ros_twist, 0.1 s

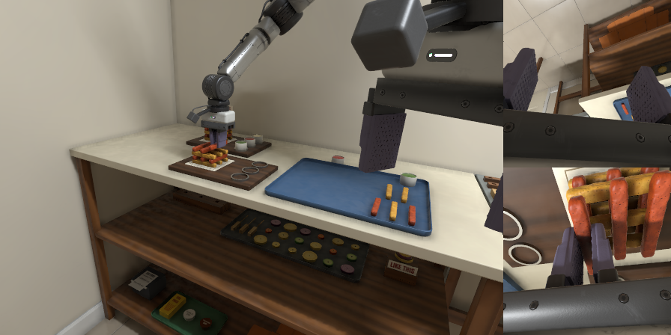R 371 -504 89, 0 0 -100, 58 -82 0, 13. L 461 229 265, 0 0 -100, 0 -100 0, 94. Base. Camera 680 353 346, -42 -84 -35, -90 44 4

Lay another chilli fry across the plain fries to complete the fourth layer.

right_twist: {linear: {x: 0.001, y: 0.000, z: -0.040}, angular: {x: 0.00, y: 0.00, z: 0.00}}
right_gripper: {position: 0.010}
left_twist: {linear: {x: 0.000, y: 0.000, z: 0.000}, angular: {x: 0.00, y: 0.00, z: 0.00}}
left_gripper: {position: 0.094}
cmd_vel: {linear: {x: 0.000, y: 0.000}, angular: {z: 0.00}}
